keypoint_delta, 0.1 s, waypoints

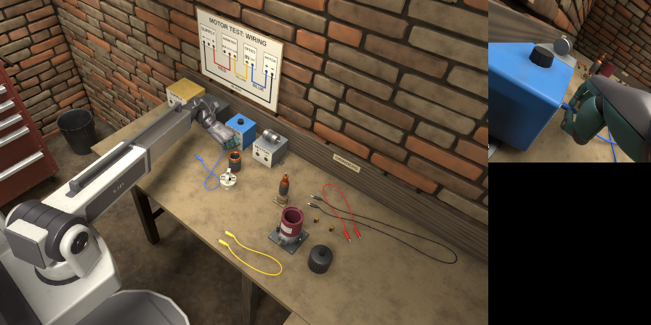R -33 1075 1074, 30 95 -4, 72 -26 -64, 0, tips 17 37 104, 19 57 104, 7 32 70, -8 29 64, -16 31 56. Base. Camera 1957, 1 74 68, 100 -1 0

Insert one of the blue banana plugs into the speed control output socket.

R503500504499501507505499501t501507495i501494497m500500500r500500499l501500501 B500500500
